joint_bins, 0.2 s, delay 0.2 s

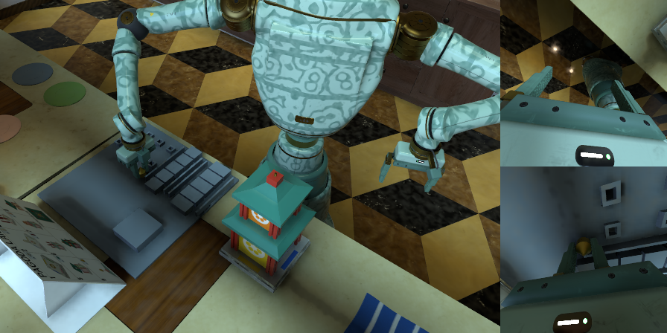R joints 54 78 -84 96 93 -65 -26, 361 -481 39, 1 -1 -100, -91 41 -1, 27. L joints 79 72 -82 131 -132 106 -154, 348 296 218, -1 -1 -100, 0 -100 1, 110. Torso joints 357. Base. Camera 1108 12 1009, -66 -12 -74, -23 97 5

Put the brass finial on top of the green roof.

136 136 134 140 138 111 153 0 128 128 128 128 128 128 128 255 128 128 128 128
